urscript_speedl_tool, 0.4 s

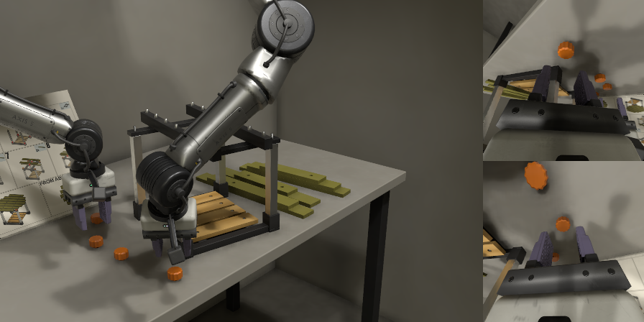R -317 511 1045, 0 100 0, -81 0 -59, 42. L -133 505 920, -1 93 38, -100 0 -3, 42. Base. Camera 1317, 0 35 94, 100 1 0

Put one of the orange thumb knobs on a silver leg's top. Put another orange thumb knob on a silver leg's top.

speedl(in_tool([-0.002, 0.000, 0.038, 0.00, -0.02, 0.00]), a=5) # right
rq_move(141) # right
speedl(in_tool([0.011, 0.000, 0.036, 0.00, 0.00, 0.00]), a=5) # left
rq_move(140) # left
set_base([0.000, 0.000, 0.000])
